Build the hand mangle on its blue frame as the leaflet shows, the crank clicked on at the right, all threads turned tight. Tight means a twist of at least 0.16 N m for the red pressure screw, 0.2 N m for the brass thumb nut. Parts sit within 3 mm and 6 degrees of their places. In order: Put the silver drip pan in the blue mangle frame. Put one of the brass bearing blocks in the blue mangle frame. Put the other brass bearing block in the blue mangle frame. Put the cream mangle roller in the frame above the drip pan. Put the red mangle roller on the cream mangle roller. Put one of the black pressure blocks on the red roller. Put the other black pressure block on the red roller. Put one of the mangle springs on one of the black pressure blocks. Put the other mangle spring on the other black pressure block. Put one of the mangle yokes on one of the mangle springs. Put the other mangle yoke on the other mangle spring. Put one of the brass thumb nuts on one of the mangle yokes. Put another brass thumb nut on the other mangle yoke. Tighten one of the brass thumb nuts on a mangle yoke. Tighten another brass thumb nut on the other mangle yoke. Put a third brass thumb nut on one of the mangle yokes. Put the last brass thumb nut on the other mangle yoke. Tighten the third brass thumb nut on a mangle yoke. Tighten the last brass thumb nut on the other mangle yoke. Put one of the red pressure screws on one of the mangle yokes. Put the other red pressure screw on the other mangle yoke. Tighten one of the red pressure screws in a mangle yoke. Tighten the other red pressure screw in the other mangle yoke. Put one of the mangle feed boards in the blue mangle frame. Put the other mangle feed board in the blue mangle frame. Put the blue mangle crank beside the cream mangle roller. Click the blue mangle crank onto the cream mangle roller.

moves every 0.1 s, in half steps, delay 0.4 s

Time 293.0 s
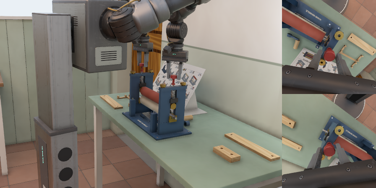C515 R540576593500600500406500533039e570473551 L504575665500600500431500572040e467472703

R500500500499388498500 L500502500500388500500
R498500501499386498500e501502502 L500500500500384500500
R500500500500384500500 L500500500500382500500
R500500500500384500500e499500498 L500500500500384500500e498506505
R500500500500384500500 L500500500500386500500
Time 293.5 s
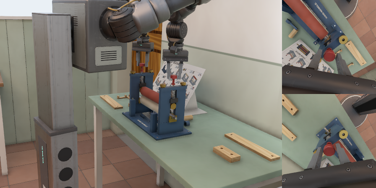C515 R540576594500600500402500480039e571474551 L504575665500600500404500528040e468473703

R500500500501384497500 L499500498500384500500
R500500500501384497500e503502501 L497500499500384500500e499506504
R500500500500384500500 L498500501500386500500
R500500500500384500500 L500500500500384500500
R499500498500386500500e500500500 L500500500500384500500e499508503
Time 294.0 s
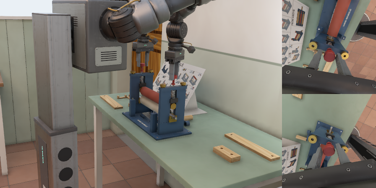C515 R540576594500600500470500405039e571475551 L504575665500600500430500429040e467476705

R499500498499386498500 L500500500500386500500
R500500500501384497500 L500500500500386500500
R498500501502384499500e502502499 L500500500500384500500e501508502
R500500500500386500500 L500500500500384500500
R500500500499384498500 L500500500500384500500
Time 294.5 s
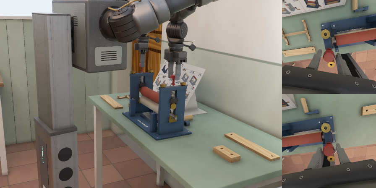C515 R540576593500600500576500435039e571475551 L504575665500600500537500407040e467478706

R500500500499384498500e500502500 L500500500500386500500e501506504
R500500500500384500500 L500500500498384501500
R500500500500384500500 L497500499498384501500
R500500500500386500500e500500500 L497500499501386502500e503504501
R500500500500386500500 L500500500501386502500
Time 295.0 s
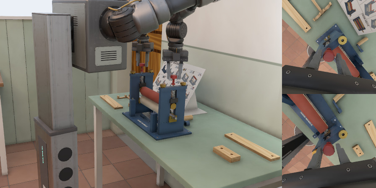C515 R540576594501600500597499524039e572476551 L504575665501600500597499476040e467480707

R500500500500384500500 L502500499500384500500
R500500500500384500500e500502500 L500500500500384500500e499506503
R500500500499384498500 L498500501500384500500
R500500500501392497479 L499500498500392500478
R498500501500434500500 L499500498498434501500
